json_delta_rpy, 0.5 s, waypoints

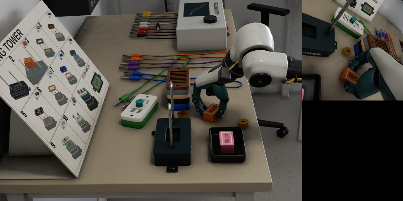R 468 -397 872, -4 -5 -100, 79 -61 0, 25, tips 15 27 124, 24 67 125, 7 68 125, -10 40 60, -21 40 55. Base. Camera 599 524 1441, 1 -87 -50, -100 3 -8

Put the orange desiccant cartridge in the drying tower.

{"arm": {"position": {"x": 0.3, "y": 0.2, "z": 50.0}, "grip": 0.11, "thumb": {"thumb_x": 1.7, "thumb_y": 15.3, "thumb_z": -4.4}, "index": {"index_x": -1.2, "index_y": -9.3, "index_z": -2.0}, "middle": {"middle_x": -0.3, "middle_y": -7.2, "middle_z": -2.2}, "ring": {"ring_x": 0.0, "ring_y": 1.0, "ring_z": -3.0}, "little": {"little_x": -0.2, "little_y": 1.4, "little_z": -3.3}}}
